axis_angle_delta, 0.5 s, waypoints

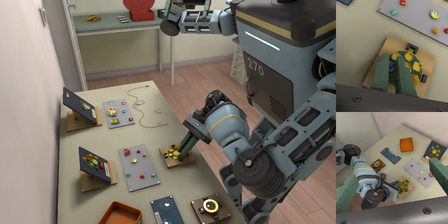R 350 -124 1253, 43 73 -53, 85 -52 -2, 110. L 401 34 844, 69 21 -69, 30 -95 1, 11. Camera 625 614 1429, -24 -79 -56, -96 29 0

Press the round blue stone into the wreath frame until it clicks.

right position: 0.0 0.0 0.0; rotation: -0.11 0.99 -0.13 0.2
left position: -0.1 -0.1 -1.1; rotation: 0.08 0.15 -0.98 0.8; gripper: 0.0
